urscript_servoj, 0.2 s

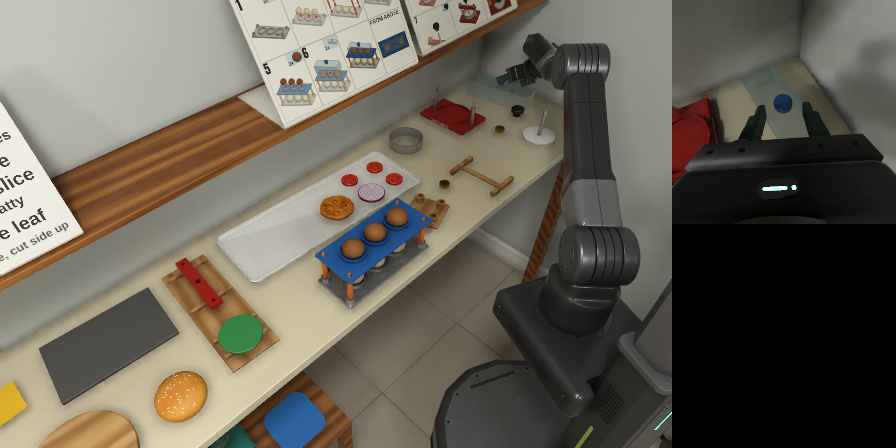R joints 24 67 33 37 36 -49, 872 -327 92, 79 4 -61, 5 -100 0, 52. Torso joints 440. Base. Camera -410 669 935, 69 -19 -70, -32 -95 -5
servoj([0.4139, 1.1711, 0.5833, 0.6517, 0.6278, -0.8474])
rq_move(134)
set_torso([0.440])
set_base([0.000, 0.000, 0.0000])

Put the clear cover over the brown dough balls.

servoj([0.4030, 1.2129, 0.5267, 0.6337, 0.6297, -0.8225])
